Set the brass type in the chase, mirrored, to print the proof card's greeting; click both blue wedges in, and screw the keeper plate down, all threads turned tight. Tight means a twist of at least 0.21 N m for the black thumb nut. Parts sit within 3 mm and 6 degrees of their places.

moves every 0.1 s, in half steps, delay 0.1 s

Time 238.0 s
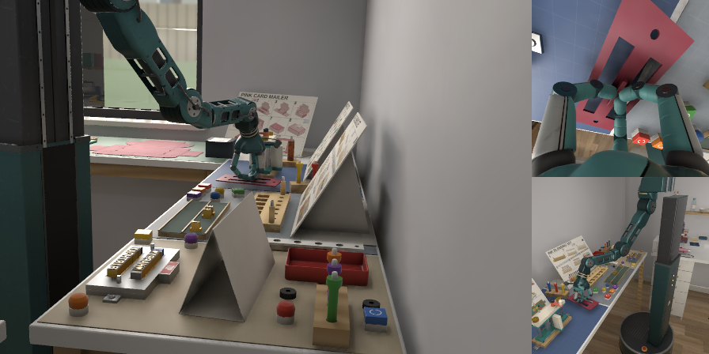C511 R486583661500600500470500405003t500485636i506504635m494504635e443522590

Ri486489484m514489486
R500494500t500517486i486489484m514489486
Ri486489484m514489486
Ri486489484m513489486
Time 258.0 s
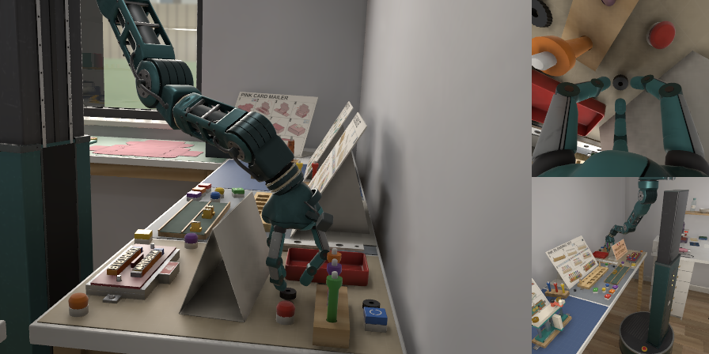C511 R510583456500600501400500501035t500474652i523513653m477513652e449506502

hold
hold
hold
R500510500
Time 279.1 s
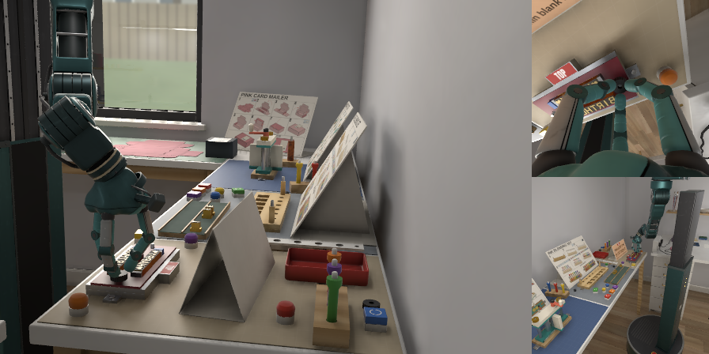C511 R439578453500600499421499438017t500483653i514508653m486508653e406510503

R502498501506392502500
R502498501508404502500
R501498498506404502500
R500500500501390498500
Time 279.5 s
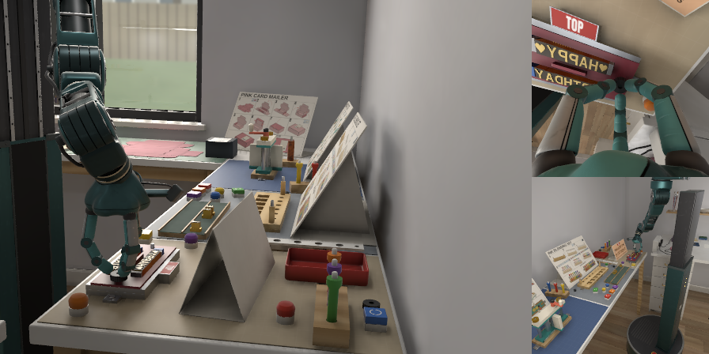C511 R439578453499600503485502401017t500483653i514508653m486508653e415495490

R499504502499406498500
R500512506496448499500
R501514504496512499500
R499510502498574499500
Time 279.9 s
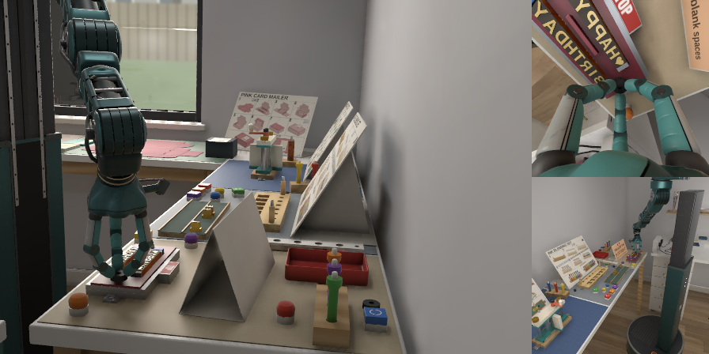C511 R439579453499600500536501407016t500484653i514508653m486508653e419492489

R499510502500612500500
R499510502500626500500
R499510502501628498500m501500500
R499510502501628498500
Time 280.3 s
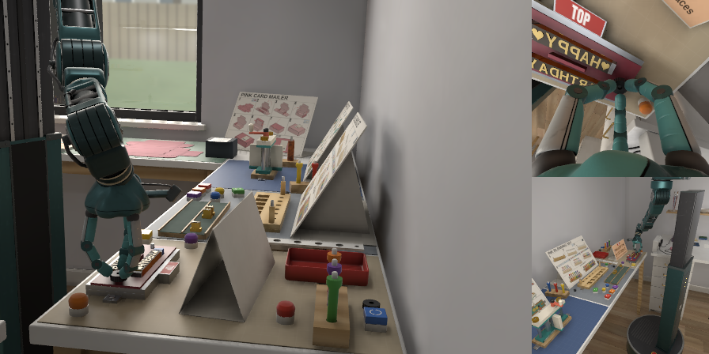C511 R439579453499600500462500407016t500484652i514508653m485508653e409505497

R499510502501630498500i500500499
R499510502499628498500
R500510500499628498500m501499499
R502510501501630498500i499500500
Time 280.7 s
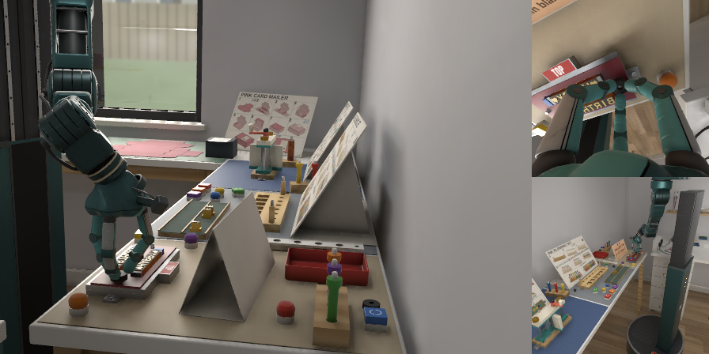C511 R439579453500600500404500471016t500484652i514508652m485508653e402516512

R502510501500626500500
R499508502500622500500t500499500
R500506500499600498500
R502498501499558498500
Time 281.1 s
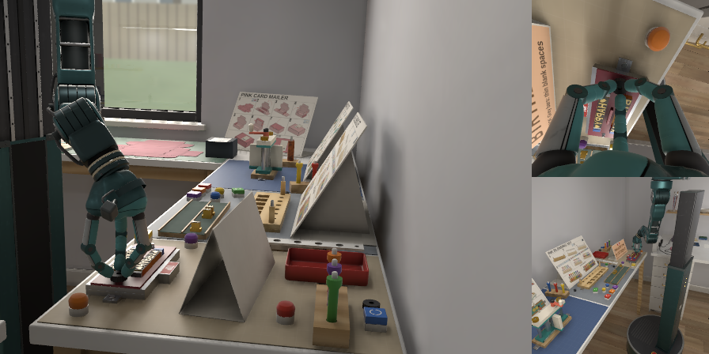C511 R439579453500600501416499554016t500484652i514508652m485509652e400522524

R502492501t500499501
R500492500
hold
Rt500501500
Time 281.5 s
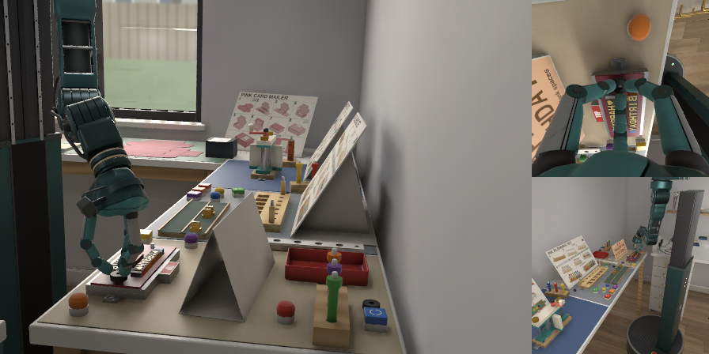C511 R439578453500600500425500566016t500483653i514508652m486508652e400522526

Rm500500501
hold
R502500501500498500500
R500500500500464500500
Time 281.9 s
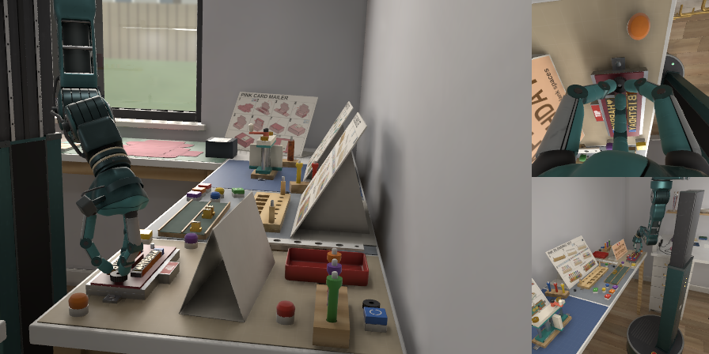C511 R439578453500600500425500566015t500484653i514508652m486508653e400522526

R500500500500422500500
R501500498500392500500
R501500498500380500500
R501500498500376500500
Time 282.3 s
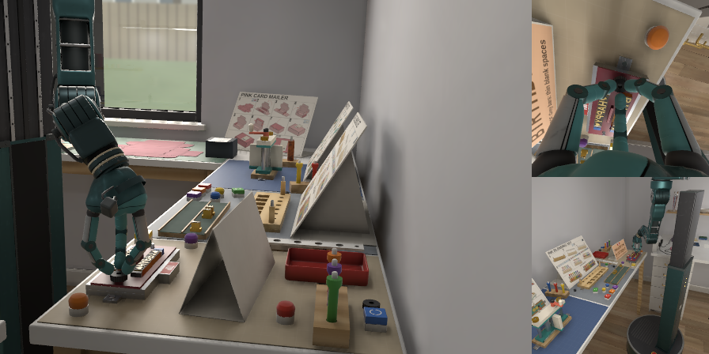C511 R439578454500600500401500516015t500484653i514508652m486508653e401519517

R501500498500374500500
R502498499502398501500
R502498501502444501500
hold
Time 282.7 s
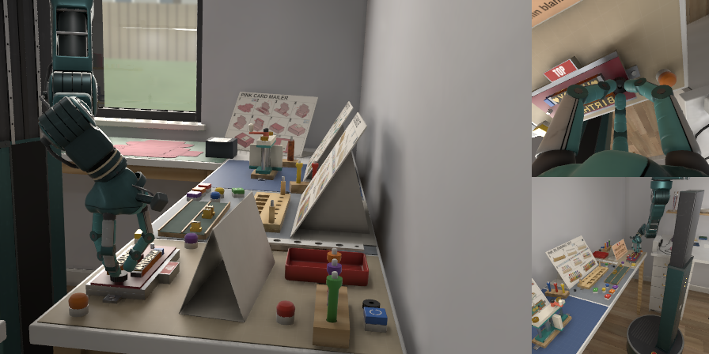C511 R440578453500600500419500442015t500484653i514508652m486508653e405512505

hold
R498498501500456500500
R498498499500410500500
R503498497504390501500
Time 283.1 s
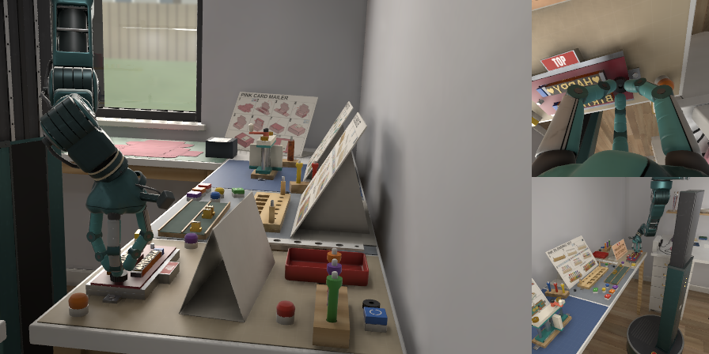C511 R439578454500600499434500425015t500484653i514508652m486508653e407508500

R502500499508392502500
R502498501506386502500
R501498502501382498500
R501504504499412498500
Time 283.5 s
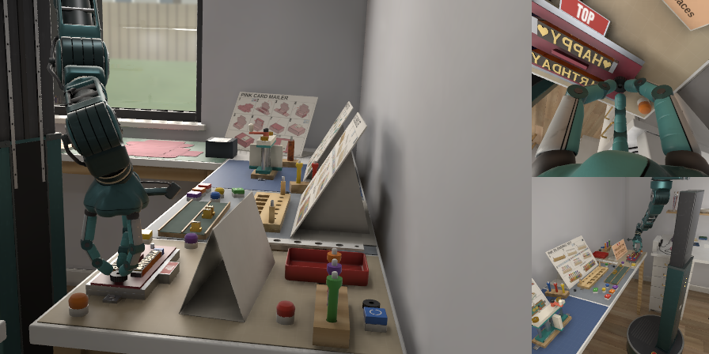C511 R439578453499600502508502400015t500484653i514508652m486508653e418494490

R499512504496460499500
R499514502496526499500
R500510500498582499500
R500510500500616500500
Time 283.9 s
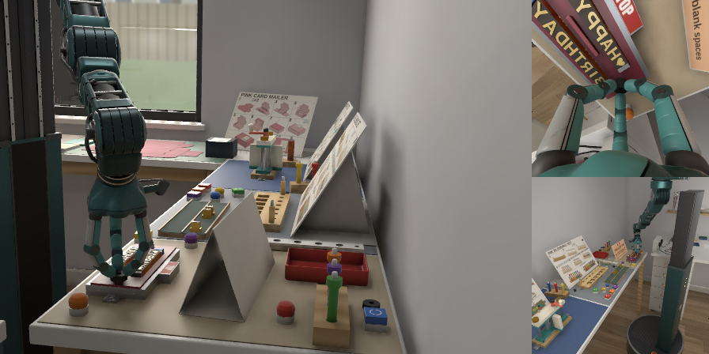C511 R439579453500600500520500402014t500484653i514508652m487507652e416496491

R499510502500626500500m498501501
R499508502501628498500
R499508502501628498500i501500501
R499508502501628498500m497502501
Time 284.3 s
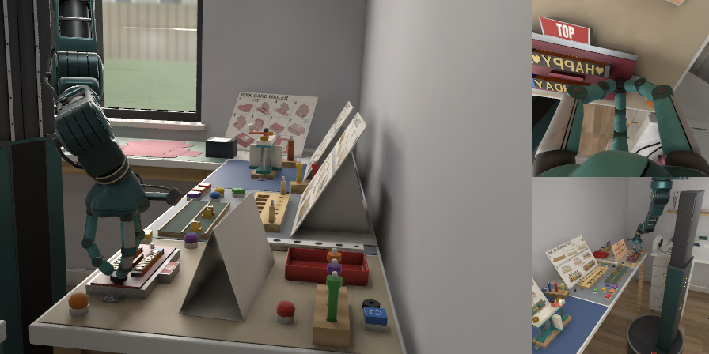C511 R439579453499600499439499421014t500484653i514508652m487507652e406509502

R499508502501628498500
R499508502499630498500
R499508502499628498500
R499508502499624498500m501500500
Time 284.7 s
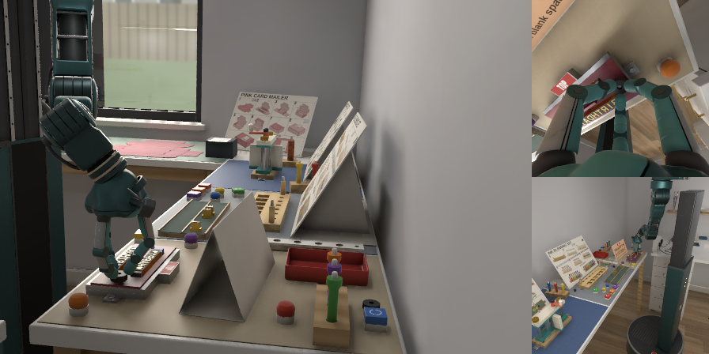C511 R439579453499600500400499498016t500484653i513508652m485509653e401519517

R500508500501620498500t500500499i502501501
R502502501499594498500
R502494501499548498500
R502490501501492498500
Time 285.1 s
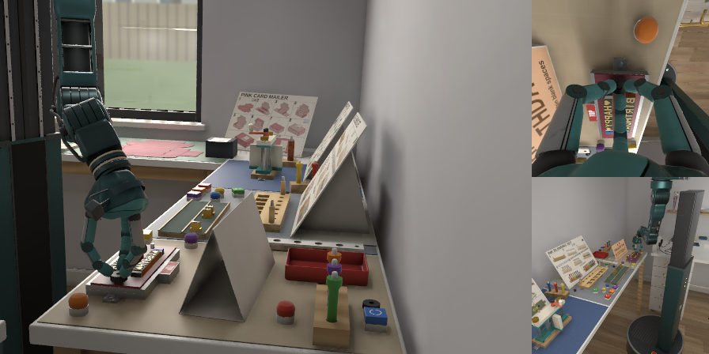C511 R439579454499600500424500564016t500484652i514508652m485509653e400522526

R500492500500436500500t500500501
R500498500500400500500i499500500
R500500500500382500500
R501498498500376500500
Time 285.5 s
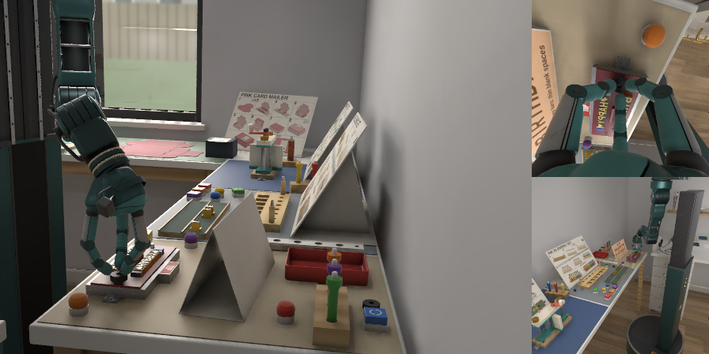C511 R439578454499600500402499522017t500484653i515509653m485508653e401519518

R501498498501374498500
R502500499502376499500
R502500499502376501500
R502498501502378501500
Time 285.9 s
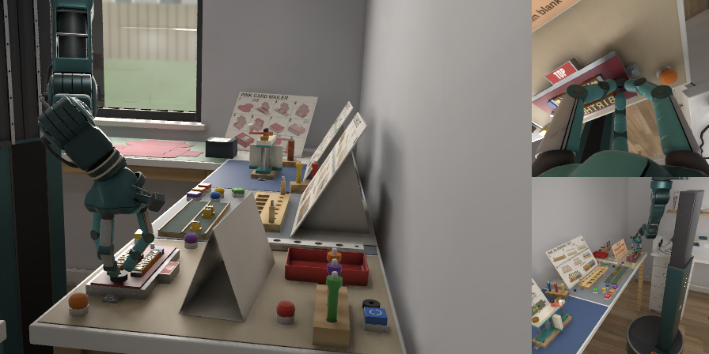C511 R439578453500600500421500438016t500484653i514508653m485508653e406510503

R502498501506390502500
R502498499508400502500
R501498498504396501500
R499498502501386498500
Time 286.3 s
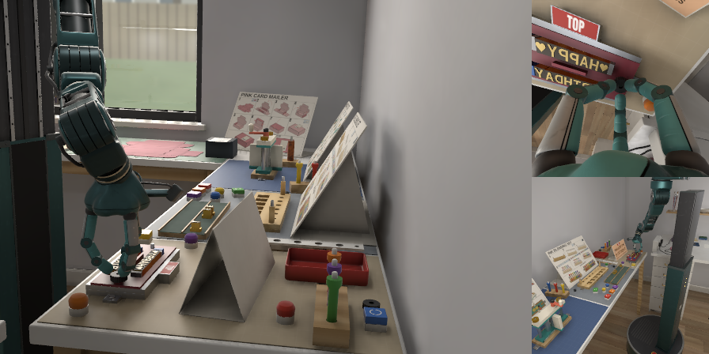C511 R439578453499600502487502401016t500484653i514508653m485508653e415496490

R501506504497412497500
R501514504494460498500
R499516504494526498500
R500510500498582499500
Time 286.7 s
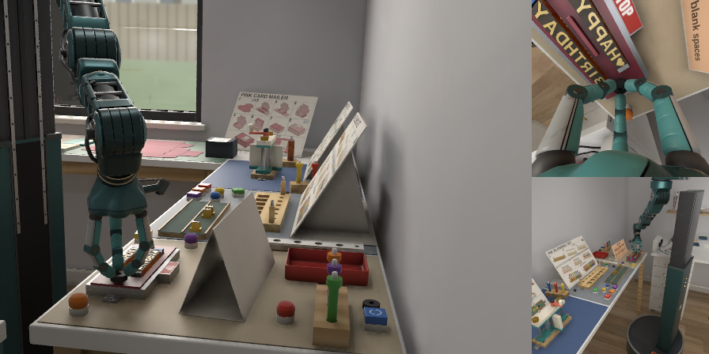C511 R439579453500600499534499406016t500484653i514508653m486508652e418496492

R498510499502616501500
R498510499504626499500
R498510499502630499500
R498510501501630498500
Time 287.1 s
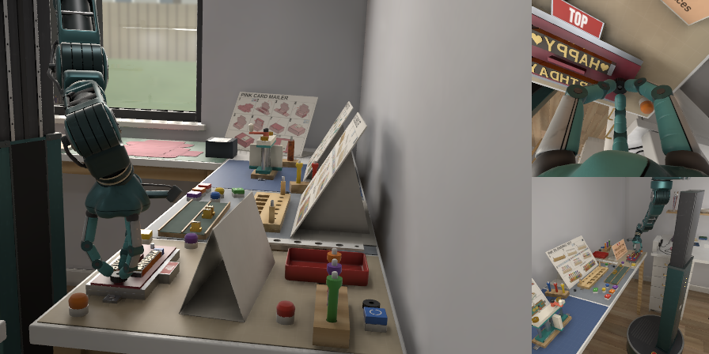C511 R439579453500600500458500409016t500483653i514508653m486508652e409506498

R499508502501628498500
R499508502501628498500i500500499
R499510502501628498500
R499508502499628498500
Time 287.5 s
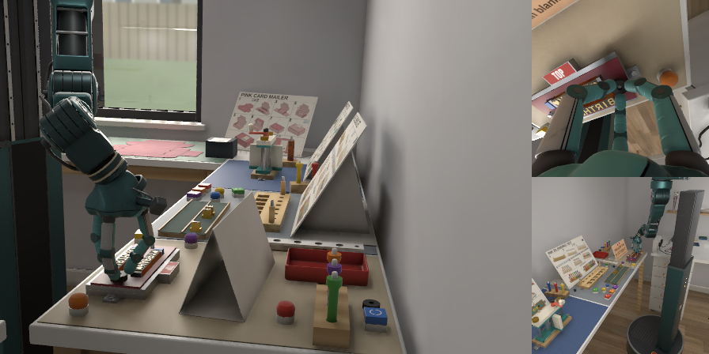C511 R439579453499600500403499476016t500483653i514508652m486508652e402517513

R499508502498626499500
R499508502498620499500i500500501
R502504501499592498500
R502494501499548498500
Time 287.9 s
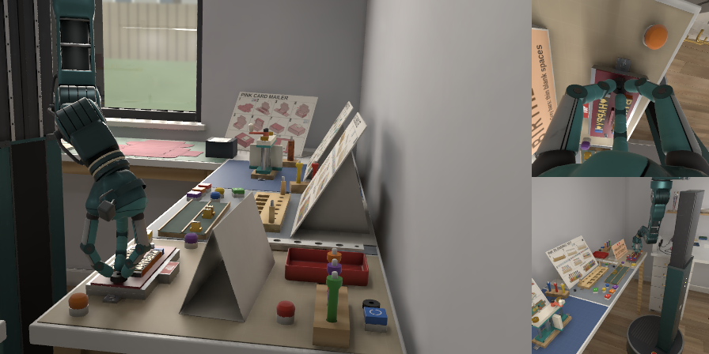C511 R439579453499600500418499557016t500483653i514508652m486508652e400522525

R500492500t500501499
R500492500
hold
Rt500499501
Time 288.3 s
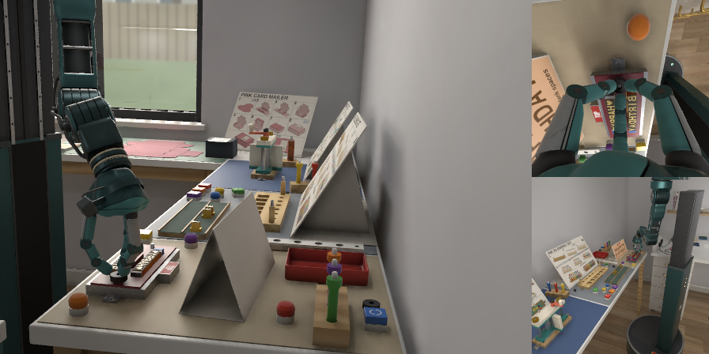C511 R439578453500600500425500566016t500484652i514508653m486508653e400522526

hold
hold
R500502500500456500500
R500502500500412500500
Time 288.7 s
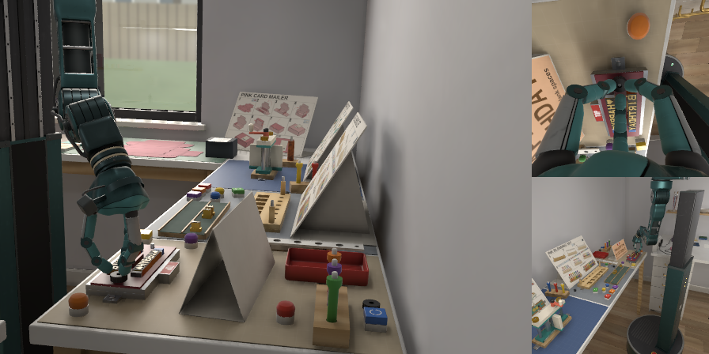C511 R439578454500600500424500565016t500483653i514508653m486508653e400522525

R501500498500386500500
R501500498502378501500
R501498496502374501500
R501498498502374499500
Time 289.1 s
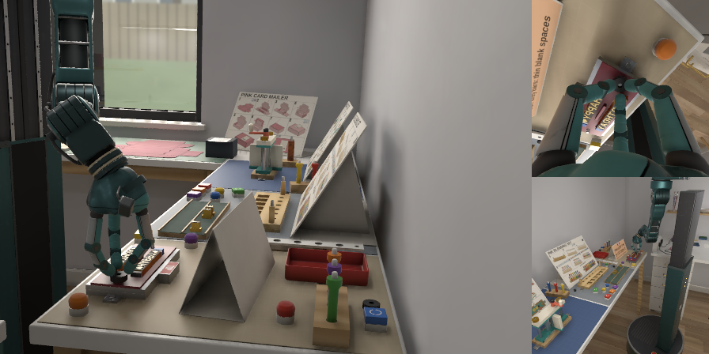C511 R439578454499600500401499489016t500483653i514508653m486508653e402517513

R501500498502376499500
R502500501502376501500
R502498501502386501500
R502498501506398502500
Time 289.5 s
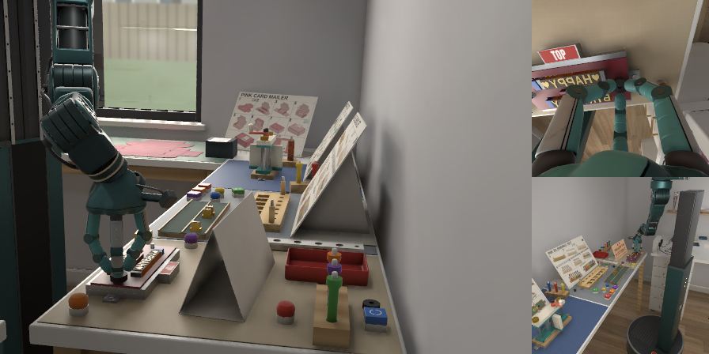C511 R439578453500600500445500416016t500483653i514508653m486508653e409506498

R500498500506402502500
R500498500500392500500
R501500502497392497500
R501508504494430498500
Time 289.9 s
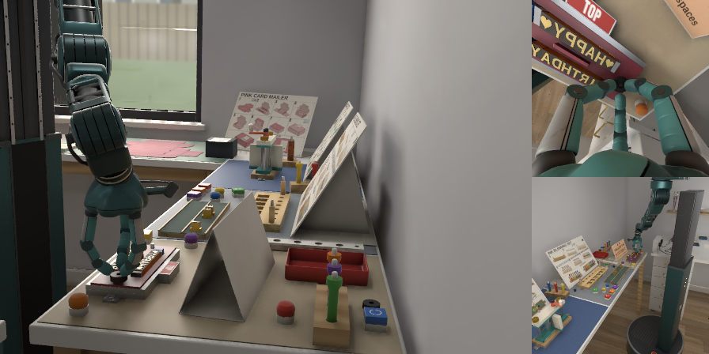C511 R439578453500600501516501401016t500483653i514508653m486508653e418495491

R499514504496486499500
R499514502500550500500
R500510500502598501500
R499510498502624501500
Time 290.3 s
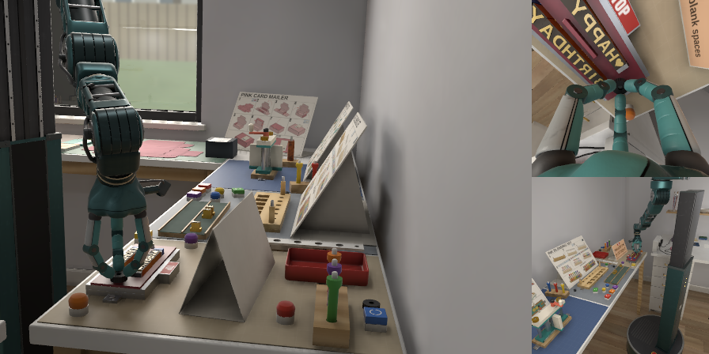C511 R439579453500600499513499401016t500483653i514508652m485508652e415497492

R498510499502628499500t500501499
R499510502502628499500
R499508502501628498500
R499508502501628498500
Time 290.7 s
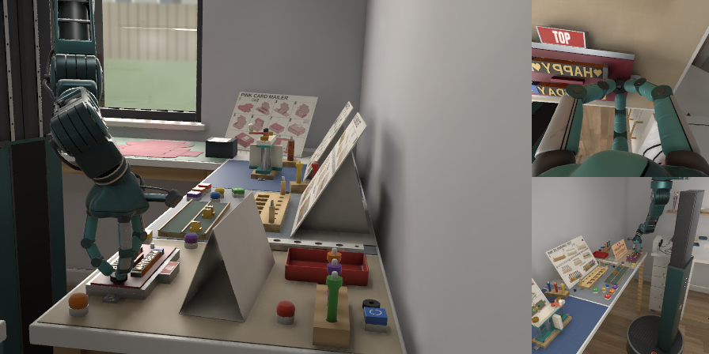C511 R439579453499600500432499427016t500483652i514508652m486508652e406510503

R499508502501628498500
R501508502501628498500t500502500i501501501
R501508502499626498500
R501508502499622498500
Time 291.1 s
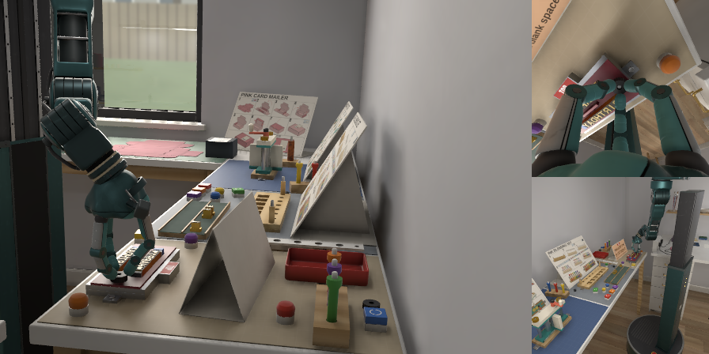C511 R439579453499600500400499507016t500483652i514508652m486508652e401519518

R502508501499614498500
R502500501499576498500
R502492501499528498500
R500492500500468500500
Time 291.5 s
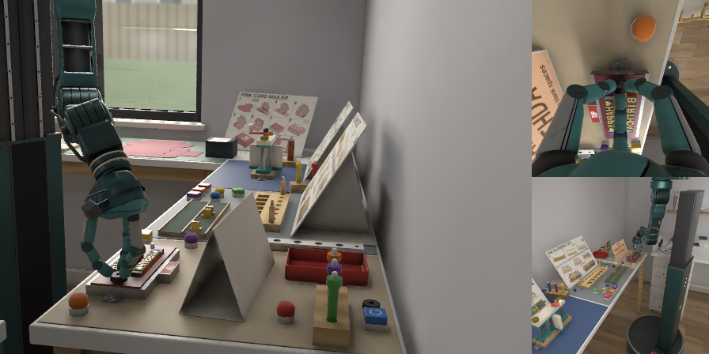C511 R439579454500600500424500566016t500484652i514508653m486508653e400522526

R500496500500418500500i500500499
R501498498500390500500t500499500
R501498498501380498500
R501498498501376498500
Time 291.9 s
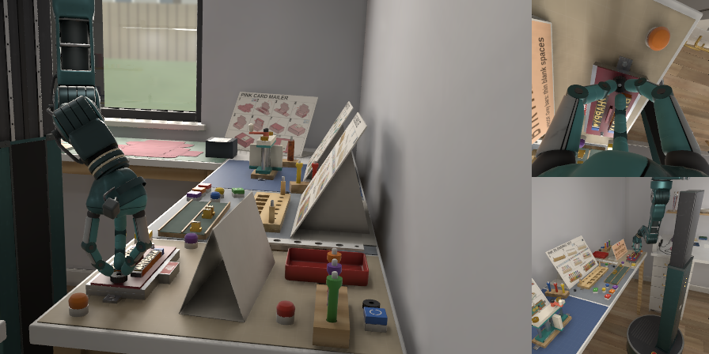C511 R439578454499600500401499514016t500484652i514508652m486508653e401519517

R501500498500374500500
R502500499500374500500
R502498501502374501500
R502498501504374501500
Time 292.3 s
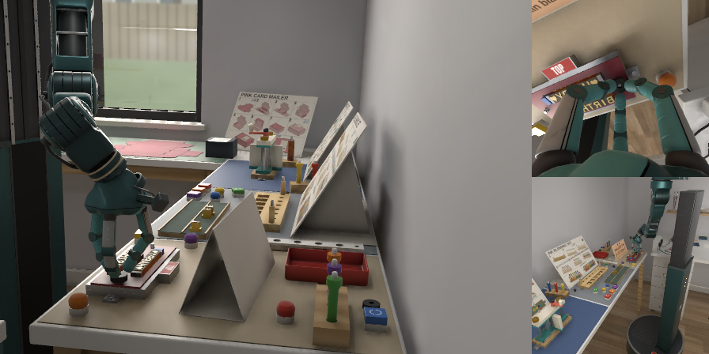C511 R439578453500600499427499431016t500484652i514508652m486508653e406509502

R502498501506376502500
R502498501502376501500
R500498500498376499500
R499506502498410501500
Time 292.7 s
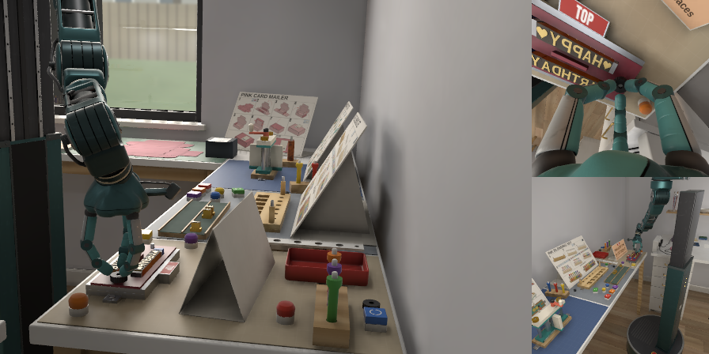C511 R439578453501600501507501400016t500484652i514508652m486508653e416497492

R501512502496458501500
R500512500498524499500
R500510500500582500500
R500510500502618501500
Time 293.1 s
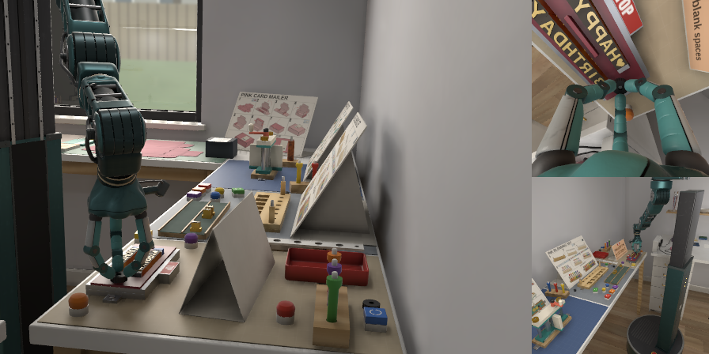C511 R439579453501600499521499402016t500483652i514508652m486508652e416496492

R500508500502626499500i500500501
R499508502501628498500
R499508502501628498500
R499508502501628498500
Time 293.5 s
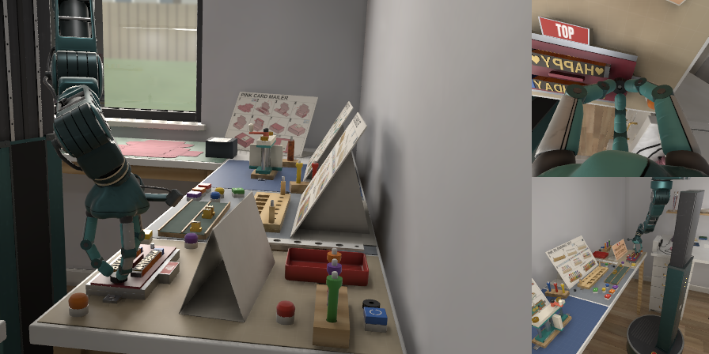C511 R439579453499600499439499421016t500483652i514508652m486508652e406509502

R499508502501628498500t500501500
R499508502501628498500
R499508502501628498500
R499508502499624498500
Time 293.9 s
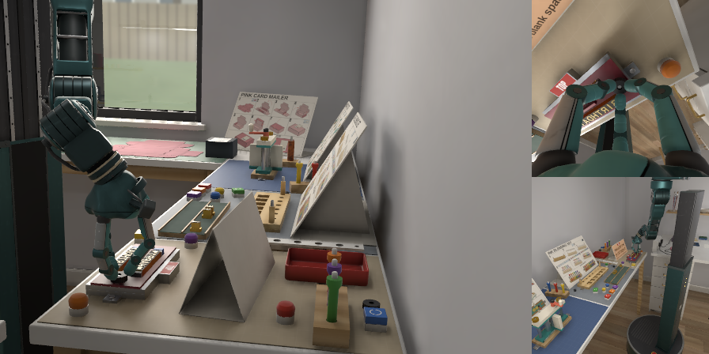C511 R439579453499600500400499498016t500483653i514508652m486508652e401519517

R499508502499620498500m499501501
R502504501499594498500
R502494501498550499500
R502492501t500501500
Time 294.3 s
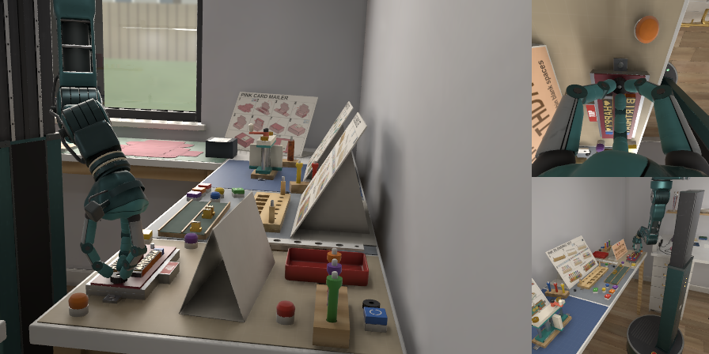C511 R439579454500600500423500564016t500484653i514508653m486508653e400522526

R500492500
hold
Rt500499500m501500500
hold
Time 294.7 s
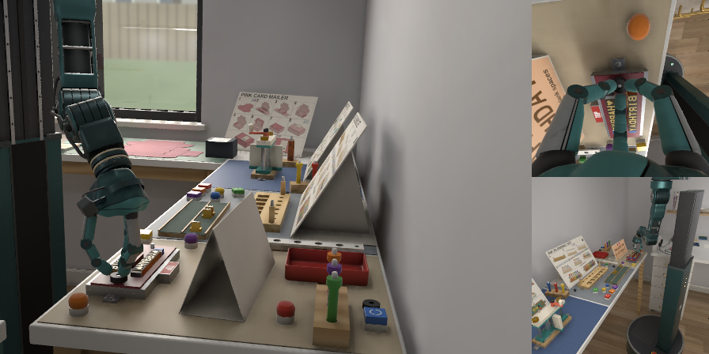C511 R439578453500600500426500567016t500484653i514508653m485509653e400522526

hold
R501502498500456500500
R500502500502410501500
R501500498500384500500
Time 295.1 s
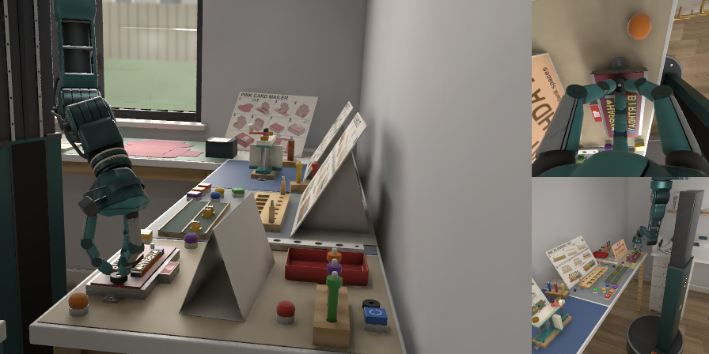C511 R439579454499600500414499551016t500483653i514508653m486508653e400521523

R501498498501378498500
R501498498501376498500
R501498498502376501500
R502500499502374501500
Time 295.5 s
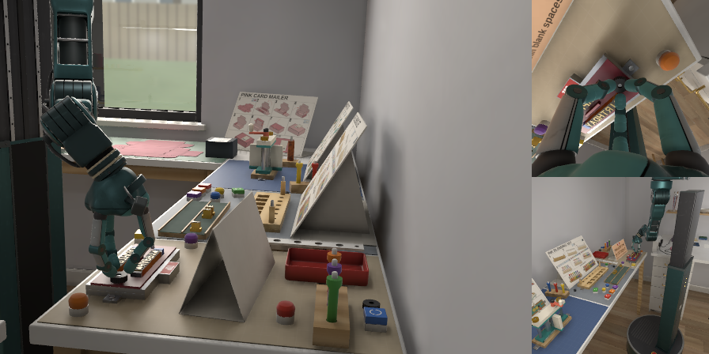C511 R439578454500600499405500468016t500483653i514508653m486508653e403514509

R502500499502374501500
R500500500502376501500
R500498500504376501500
R502498501502374501500
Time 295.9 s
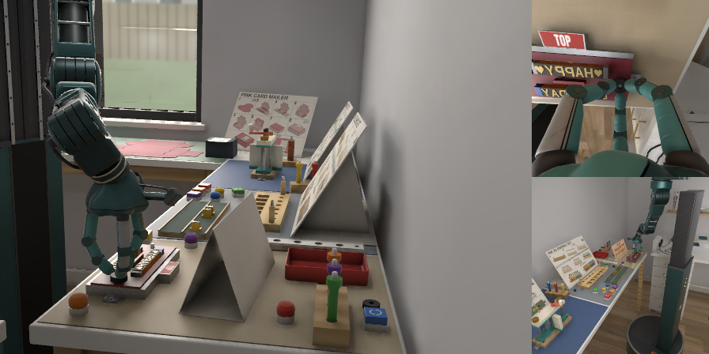C511 R439579453500600500466500406016t500483653i514508653m486508653e412501495

R502498501500378500500
R501506502498414501500
R499512502496464501500
R499514502496532499500
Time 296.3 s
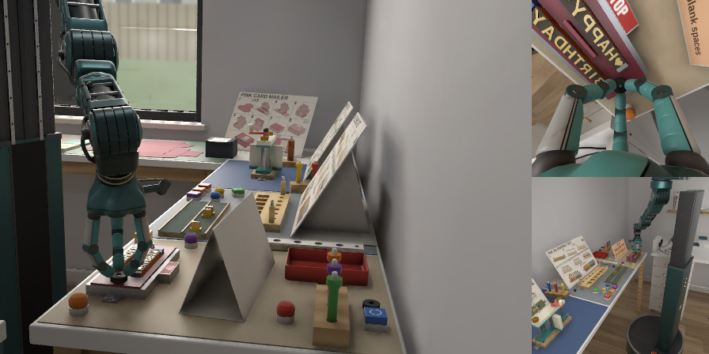C511 R439579453500600500535500406016t500483653i514508653m486508653e419495491

R500510500500588500500
R498510499504620501500
R500510500502626499500t500501500i500500499
R499510502501628498500
